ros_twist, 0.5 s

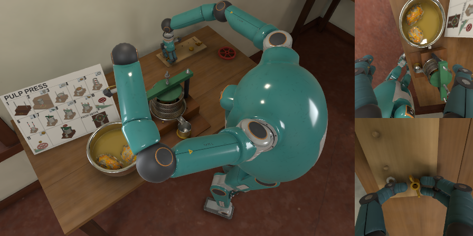R 596 -365 15, 0 0 -100, -84 54 0, 23, tips 0 -21 129, 12 20 130, -12 20 130. L 440 247 377, 0 0 -100, 71 -70 0, 126, tips 0 88 137, 12 -87 139, -12 -87 139. Base. Camera 108 682 1104, 21 -52 -83, -92 -40 2

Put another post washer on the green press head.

right_twist: {linear: {x: 0.000, y: 0.000, z: 0.000}, angular: {x: 0.00, y: 0.00, z: 0.00}}
right_gripper: {position: 0.010}
right_thumb: {thumb_x: 0.000, thumb_y: 0.010, thumb_z: 0.000}
right_index: {index_x: 0.000, index_y: -0.016, index_z: 0.000}
right_middle: {middle_x: 0.000, middle_y: -0.015, middle_z: 0.000}
left_twist: {linear: {x: 0.000, y: 0.000, z: 0.000}, angular: {x: 0.00, y: 0.00, z: 0.00}}
left_gripper: {position: 0.126}
left_thumb: {thumb_x: 0.000, thumb_y: 0.000, thumb_z: 0.000}
left_index: {index_x: 0.000, index_y: 0.000, index_z: 0.000}
left_middle: {middle_x: 0.000, middle_y: 0.000, middle_z: 0.000}
cmd_vel: {linear: {x: 0.000, y: 0.000}, angular: {z: 0.000}}
